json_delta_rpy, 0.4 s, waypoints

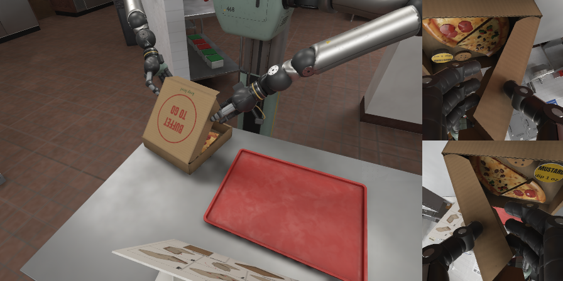R 481 -136 1049, 40 66 -63, -91 21 -36, 26, tips 0 -21 143, 23 23 146, 0 23 146, -23 23 147. L 492 123 1048, 38 -68 -63, 92 17 36, 27, tips 0 22 144, 23 -23 147, 0 -23 147, -23 -23 146. Base. Camera 1025 494 1526, -59 -45 -67, -58 81 -3

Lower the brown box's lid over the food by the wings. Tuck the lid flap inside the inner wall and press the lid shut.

{"right": {"position": {"x": -17.0, "y": -1.8, "z": -32.3}, "rotation": {"roll": -8.5, "pitch": -8.6, "yaw": 14.3}, "grip": 0.23, "thumb": {"thumb_x": 0.0, "thumb_y": -3.2, "thumb_z": 2.1}, "index": {"index_x": 0.0, "index_y": 0.1, "index_z": 0.0}, "middle": {"middle_x": 0.0, "middle_y": 0.3, "middle_z": 0.1}, "ring": {"ring_x": 0.0, "ring_y": -0.5, "ring_z": -0.1}}, "left": {"position": {"x": -17.3, "y": 1.4, "z": -31.3}, "rotation": {"roll": 8.2, "pitch": -8.8, "yaw": -14.4}, "thumb": {"thumb_x": 0.0, "thumb_y": 0.3, "thumb_z": 0.9}, "index": {"index_x": 0.0, "index_y": 0.4, "index_z": 0.1}, "middle": {"middle_x": 0.0, "middle_y": -0.5, "middle_z": 0.3}, "ring": {"ring_x": 0.0, "ring_y": -0.2, "ring_z": 0.1}}}
